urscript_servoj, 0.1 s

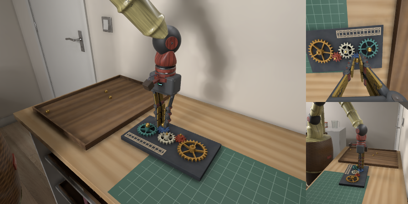R joints 18 34 25 75 0 45 -35, 667 -205 897, 0 0 -100, -29 96 0, 14. Torso joints 247. Camera 316 -639 1277, 51 72 -48, 82 -57 0
servoj([0.3143, 0.6020, 0.4411, 1.3060, 0.0042, 0.7921, -0.6103])
rq_move(229)
set_torso([0.247])

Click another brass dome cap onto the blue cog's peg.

servoj([0.3141, 0.6088, 0.4431, 1.3026, 0.0044, 0.7867, -0.6104])
rq_move(255)
